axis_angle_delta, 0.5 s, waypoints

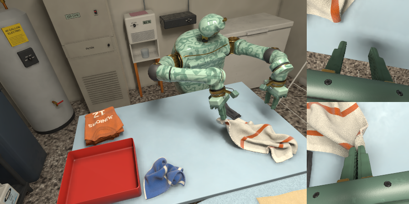R 650 -211 949, 28 12 -95, 51 -86 4, 3. L 653 77 914, 1 0 -100, -98 19 -1, 40. Base. Camera 1196 -694 1584, -77 22 -60, 35 93 -12

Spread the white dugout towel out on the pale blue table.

right position: -2.9 -2.2 1.4; rotation: -0.52 0.59 -0.62 2.9; gripper: 0.1
left position: 0.0 0.0 0.0
base: 0.0 0.0 0.0
